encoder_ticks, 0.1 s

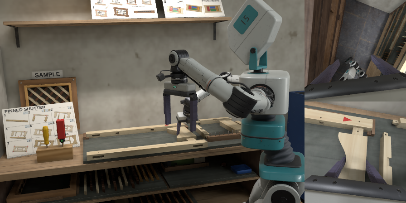R joints 92 43 -113 98 -118 80 118, 533 -318 40, 27 -39 -88, -82 -57 0, 78. L joints 148 81 -117 111 -71 115 -86, 330 420 306, 0 0 -100, 88 -47 0, 128. Torso joints 335. Base. Camera -14 1515 620, 38 -91 -19, -92 -38 -4
3092,2533,766,3166,703,2963,3389,78,3730,2973,721,3307,1245,3361,1064,128,335,0,0,2048

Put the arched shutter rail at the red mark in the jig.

3092,2538,766,3161,699,2958,3381,68,3730,2973,721,3306,1245,3361,1064,128,335,0,0,2048
